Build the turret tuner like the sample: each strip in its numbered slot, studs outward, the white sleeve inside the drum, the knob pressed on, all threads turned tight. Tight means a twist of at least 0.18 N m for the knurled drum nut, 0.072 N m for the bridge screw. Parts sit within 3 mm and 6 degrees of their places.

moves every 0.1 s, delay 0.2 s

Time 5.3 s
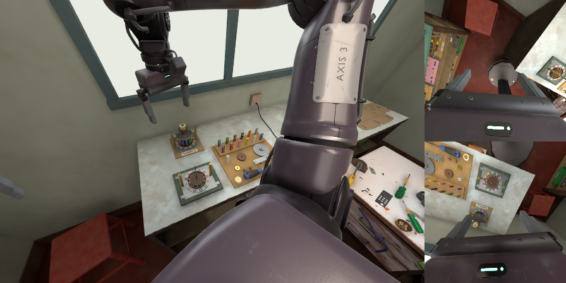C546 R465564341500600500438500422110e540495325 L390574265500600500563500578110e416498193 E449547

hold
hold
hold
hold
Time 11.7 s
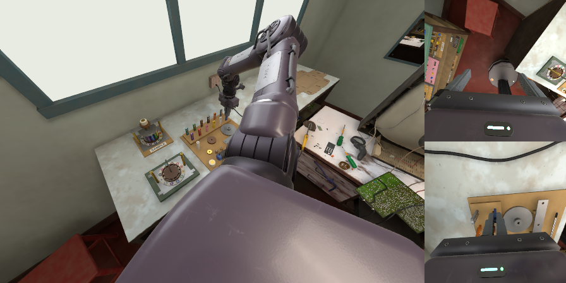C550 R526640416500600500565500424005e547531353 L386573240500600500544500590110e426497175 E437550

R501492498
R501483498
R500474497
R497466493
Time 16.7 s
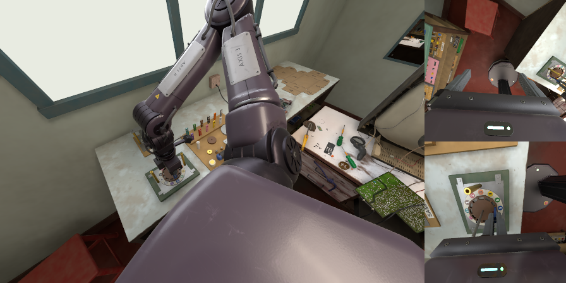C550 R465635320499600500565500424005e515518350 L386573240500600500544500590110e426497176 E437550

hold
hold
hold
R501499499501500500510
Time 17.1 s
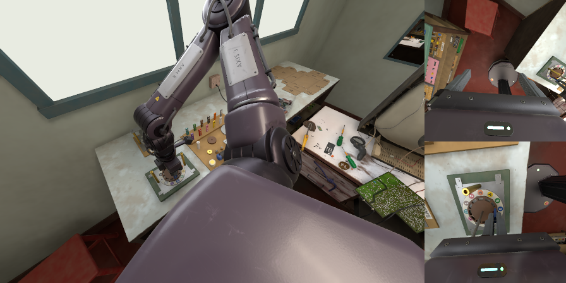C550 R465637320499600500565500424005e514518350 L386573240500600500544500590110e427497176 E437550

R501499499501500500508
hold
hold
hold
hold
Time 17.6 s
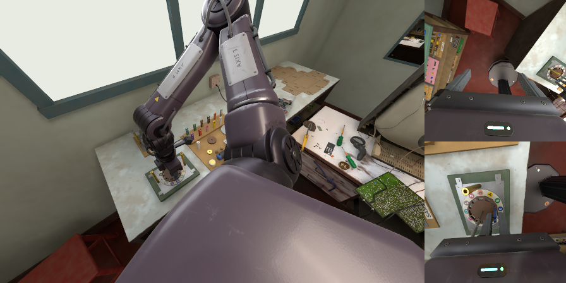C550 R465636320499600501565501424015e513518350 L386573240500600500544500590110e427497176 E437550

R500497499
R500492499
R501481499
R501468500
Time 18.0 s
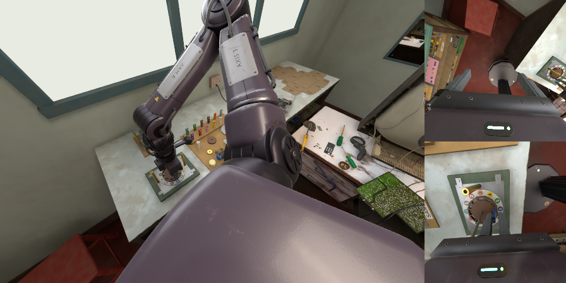C550 R465636320499600500565501424013e513518350 L386573240500600500544500590110e427497176 E437550

R502461503
R503460510
R505470522499500499509
R508486536
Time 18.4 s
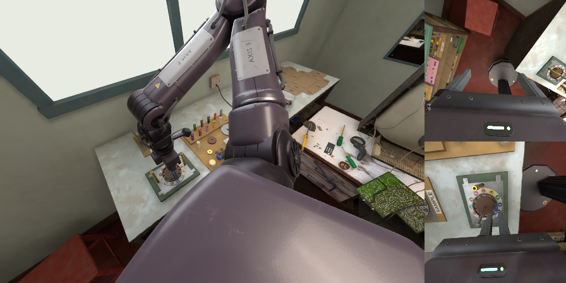C550 R465624321499600501565501424013e522513348 L386573240500600500544500590110e427497176 E437550

R510500547
R512509555
R513513558
R513514558501501500500
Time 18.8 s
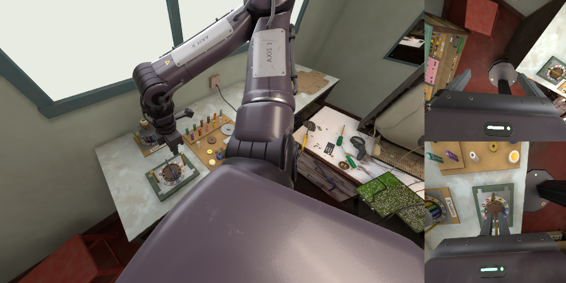C550 R467617335500600499565499424013e534515349 L386573241500600500544500590110e426497176 E437550

R513514557
R513514558
R513514558
R512514557
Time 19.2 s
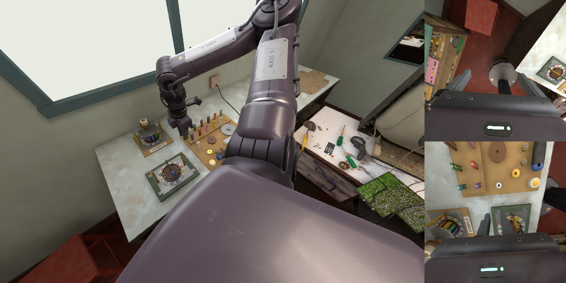C550 R472622357500600499564499423022e540521351 L386573240500600500544500590110e426497175 E437550

R511514551
R509514541
R506512528
R504508514
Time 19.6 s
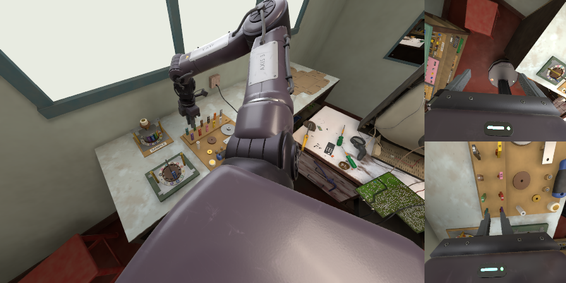C550 R478630385500600499564499423022e536524353 L386573240500600500544500590110e426497175 E437550

R502504504
R501501500
hold
hold
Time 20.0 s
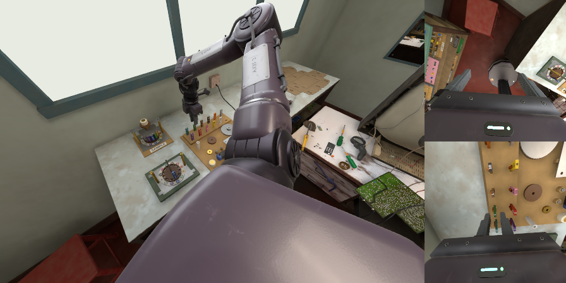C550 R479634394500600499564499423022e532526354 L386573240500600500544500590110e426497175 E437550

hold
hold
hold
hold
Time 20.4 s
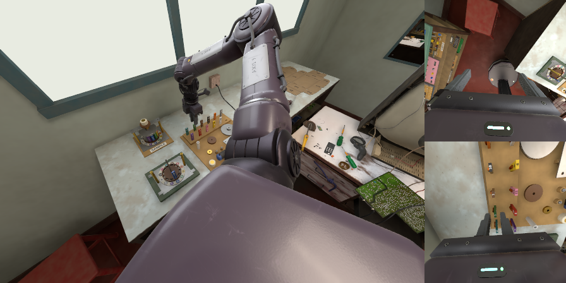C550 R479634394500600500564500423022e532526354 L386573240500600500544500590110e426497175 E437550

R501501498
R501504498
R501508499501499501500
R501510500
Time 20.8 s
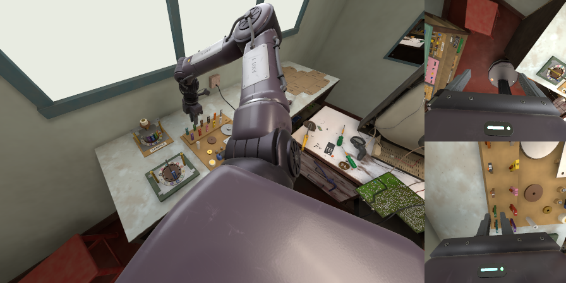C550 R479634394500600500564500423022e532526354 L386573240500600500544500590110e426497175 E437550

R501509499
R501505499
R500502499
R501500498500500500478
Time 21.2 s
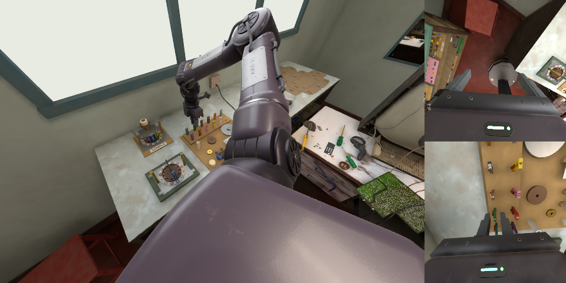C550 R480639394500600500565501424022e532528355 L386573240500600500544500590110e426497175 E437550

R501499498
hold
hold
hold
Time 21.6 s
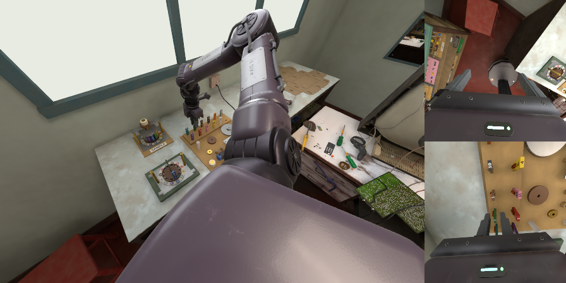C550 R480640394499600500565501424018e531529355 L386573240500600500544500590110e426497175 E437550

hold
hold
R501496499
R501493499
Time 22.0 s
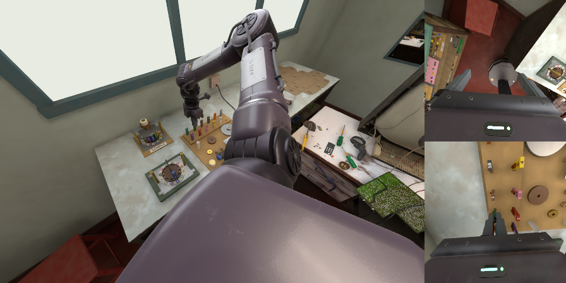C550 R480640394499600500565500424005e531529355 L386573240500600500544500590110e426497175 E437550

R501484498
R500474497
R499466491500498500500
R498463481500496500500
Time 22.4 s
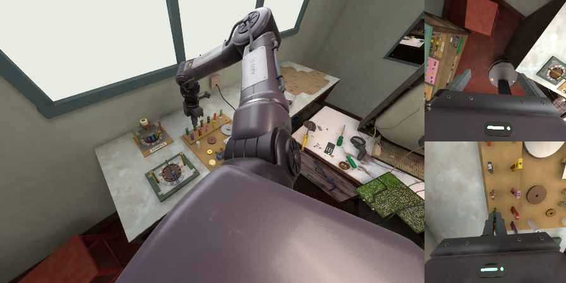C550 R480638394500600500565500424005e533527354 L386573240500600500544500590110e426497175 E437550

R495466468500494499500
R493473456500491499500
R492479447500489500500
R491483443499488500500
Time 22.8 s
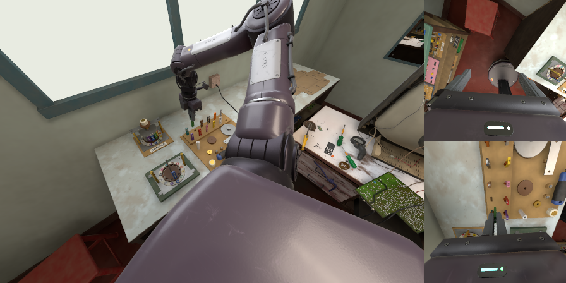C550 R478622386499600501569501427005e538521351 L386573240500600500544500590110e426497175 E437550

R490485441499488500500
R490485441499488500500
R490484440500488500500
R490484440500488500500
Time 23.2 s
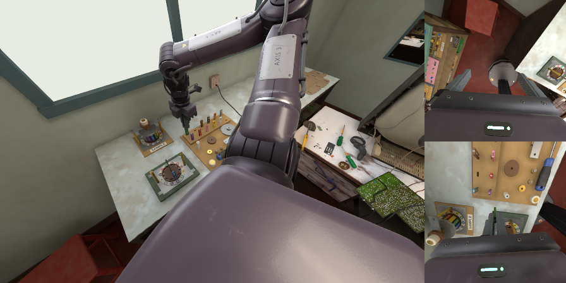C550 R474615363499600501580501441005e543517348 L386573240500600500544500590110e426497175 E437550

R490487442499488499500
R491492447499489500500
R492502458499491500500
R494514470499494500500
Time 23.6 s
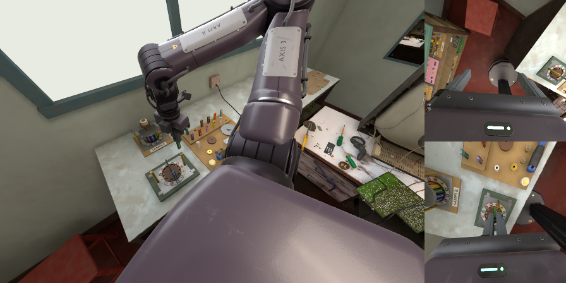C550 R470608338500600501590501456005e539511346 L386573241500600500544500590110e426497176 E437550

R497528483499497500500
R499537493
R501538498
R501534499
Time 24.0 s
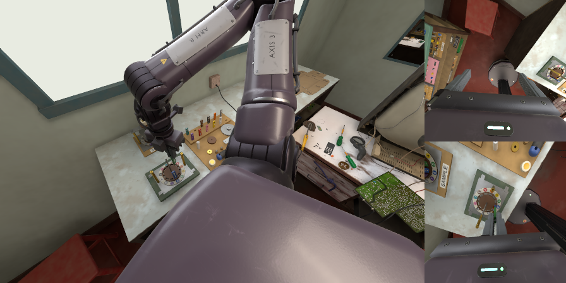C550 R467614325500600501594500465005e530509346 L386573241500600500544500590110e426497176 E437550

R500527499
R501519499
R501511499
R501505499
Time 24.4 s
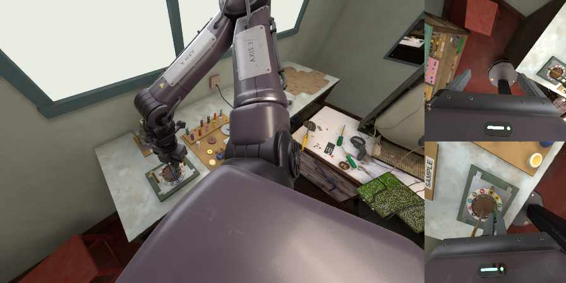C550 R467629324500600500594500465005e521514348 L386573240500600500544500590110e426497175 E437550

hold
R501500499
hold
hold
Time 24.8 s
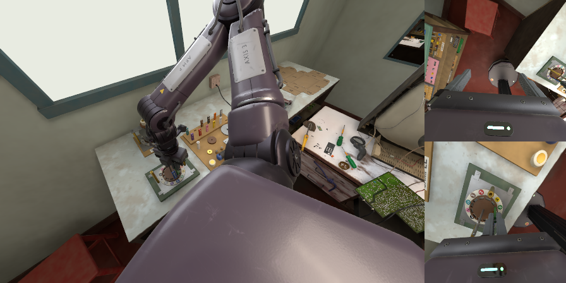C550 R467633324500600500594500465005e519515349 L386573240500600500544500590110e426497176 E437550

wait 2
R500500499500499500500
R500502499
R500504499
R501504500
R501504499
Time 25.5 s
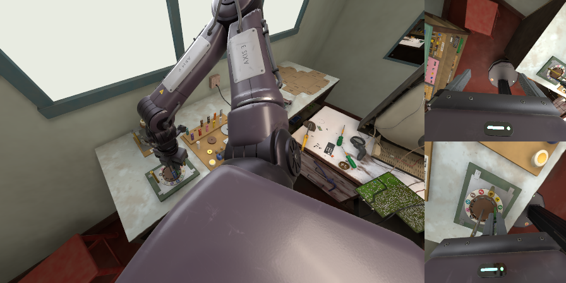C550 R467634324500600500594500466005e518515349 L386573241500600500544500590110e426497176 E437550

R501505499
R501504500500500500500
R500502500
hold
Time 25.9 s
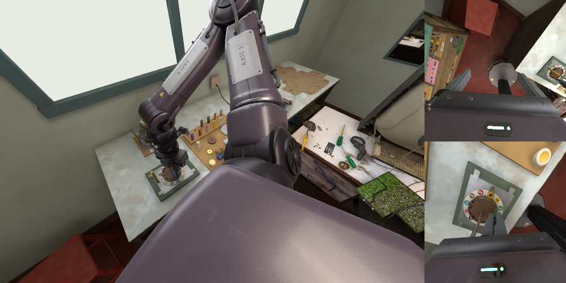C550 R467636324500600500594500466005e517516350 L386573241500600500544500590110e426497176 E437550

hold
hold
hold
R501499499500500500510
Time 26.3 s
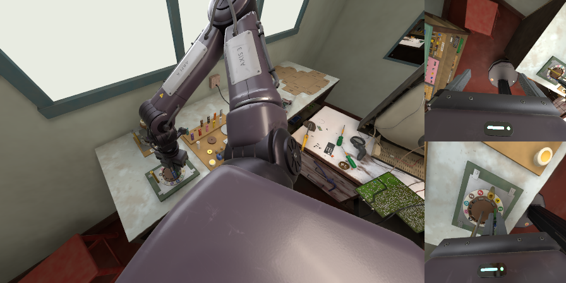C550 R467637324500600500594500466005e517517350 L386573241500600500544500590110e426497176 E437550

R501499499500500500508
hold
hold
hold
